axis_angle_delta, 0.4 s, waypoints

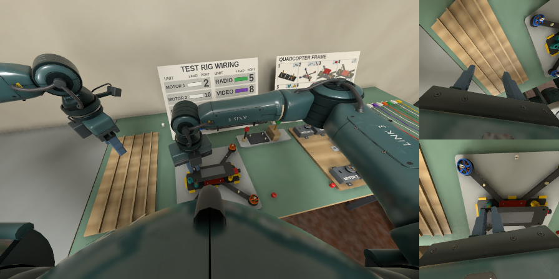R 349 53 66, 0 0 -100, 40 -92 0, 12. L 377 286 149, 1 0 -100, -59 -81 -1, 62. Base. Head 0 48. Camera 108 0 472, 67 0 -74, 0 -100 0

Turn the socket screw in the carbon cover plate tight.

right position: 0.0 0.0 0.0; rotation: 0.00 0.00 1.00 52.9; gripper: 0.0
base: 0.0 0.0 0.0
